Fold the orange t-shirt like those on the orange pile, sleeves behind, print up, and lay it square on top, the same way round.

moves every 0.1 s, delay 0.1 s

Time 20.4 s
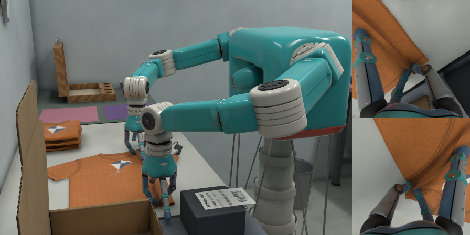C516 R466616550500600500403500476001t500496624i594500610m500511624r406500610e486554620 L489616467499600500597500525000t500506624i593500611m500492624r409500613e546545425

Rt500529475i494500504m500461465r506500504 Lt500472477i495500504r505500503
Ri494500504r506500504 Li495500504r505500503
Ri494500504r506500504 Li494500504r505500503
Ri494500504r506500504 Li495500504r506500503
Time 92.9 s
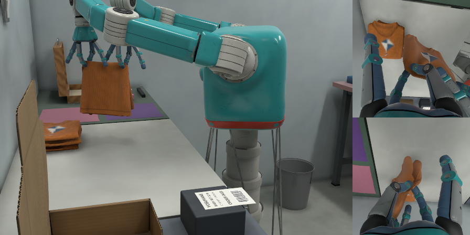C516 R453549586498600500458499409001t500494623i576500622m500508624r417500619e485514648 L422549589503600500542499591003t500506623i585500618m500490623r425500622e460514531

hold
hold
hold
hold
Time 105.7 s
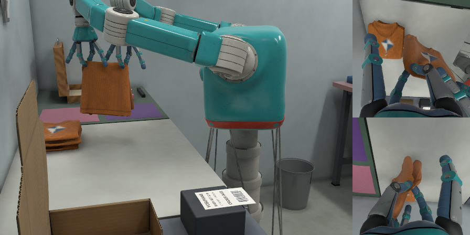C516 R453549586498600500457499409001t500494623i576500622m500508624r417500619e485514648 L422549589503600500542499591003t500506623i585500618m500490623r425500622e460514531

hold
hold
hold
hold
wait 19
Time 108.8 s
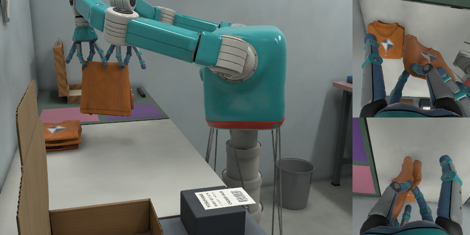C516 R453549586498600500457499409001t500494623i576500622m500508624r417500619e485514648 L422549589503600500542499591003t500506622i585500618m500490623r425500622e460514531

hold
hold
hold
hold
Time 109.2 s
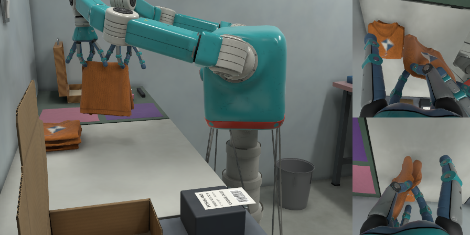C516 R453549586498600500457499409001t500494623i576500622m500508624r417500619e485514648 L422549589503600500542499591003t500506622i585500618m500490623r425500622e460514531

hold
hold
hold
hold
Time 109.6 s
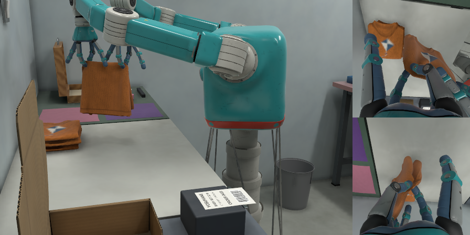C516 R453549586498600500457499409001t500494623i576500622m500508624r417500619e485514648 L422549589503600500542499591003t500506622i585500618m500490623r425500622e460514531

hold
hold
hold
hold
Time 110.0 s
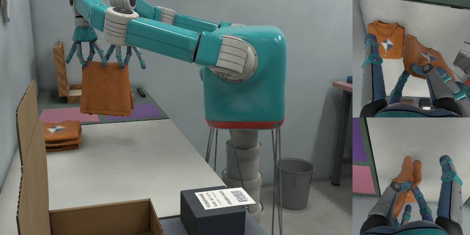C516 R453549586498600500457499409001t500494623i576500622m500508624r417500619e485514648 L422549589503600500542499591003t500506622i585500618m500490623r425500622e460514531

hold
hold
hold
hold
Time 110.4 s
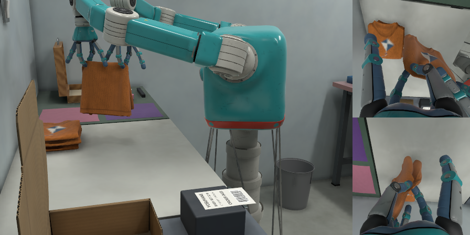C516 R453549586498600500457499409001t500494623i576500622m500508624r417500619e485514648 L422549589503600500542499591003t500506622i585500618m500490623r425500622e460514531

hold
hold
hold
hold
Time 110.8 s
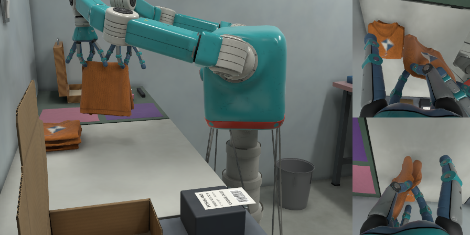C516 R453549586498600500457499409001t500494623i576500622m500508624r417500619e485514648 L422549589503600500542499591003t500506622i585500618m500490623r425500622e460514531

hold
hold
hold
hold
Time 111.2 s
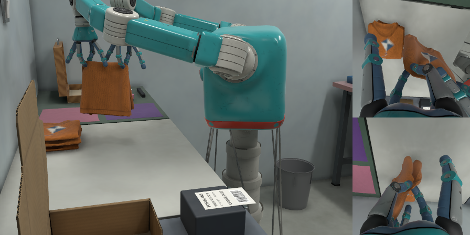C516 R453549586498600500457499409001t500494623i576500622m500508624r417500619e485514648 L422549589503600500542499591003t500506622i585500618m500490623r425500622e460514531

hold
hold
hold
hold
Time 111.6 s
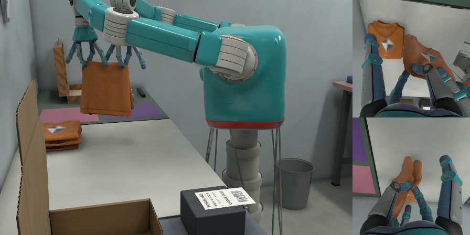C516 R453549586498600500457499409001t500494623i576500622m500508624r417500619e485514648 L422549589503600500542499591003t500506622i585500618m500490623r425500622e460514531

hold
hold
hold
hold
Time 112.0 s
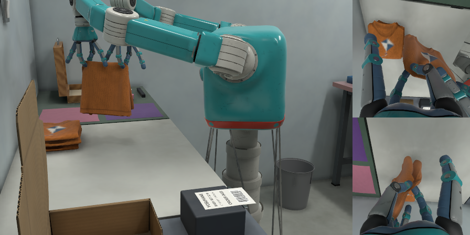C516 R453549586498600500457499409001t500494623i576500622m500508624r417500619e485514648 L422549589503600500542499591003t500506622i585500618m500490623r425500622e460514531

hold
Li504500497
Li499500501
Li496500502
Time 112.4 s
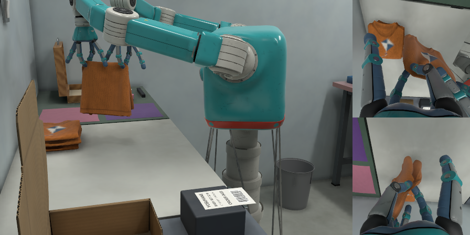C516 R453549586498600500457499409001t500494623i576500622m500508624r417500619e485514648 L422549589503600500542499591003t500506622i586500617m500490623r425500622e460514531

Li489500506
Li488500506
Li486500506
Li489500504
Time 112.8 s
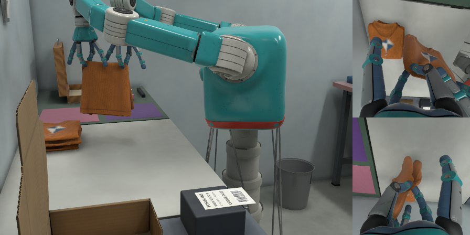C516 R453549586498600500457499409001t500494623i576500622m500508624r417500619e485514648 L422549589503600500542499591003t500506622i575500623m500490623r425500622e460514531

Li491500503
Li492500502
Li493500501
Li494500501
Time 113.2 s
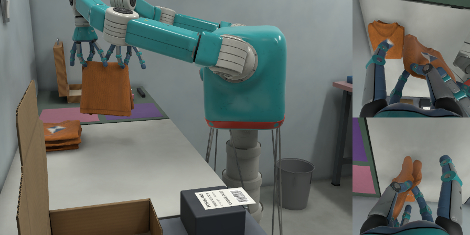C516 R453549586498600500457499409001t500494623i576500622m500508624r417500619e485514648 L422549589503600500542499591003t500506622i565500626m500490623r425500622e460514531

Li494500500
Li494500500
Li495500500
Li494500500
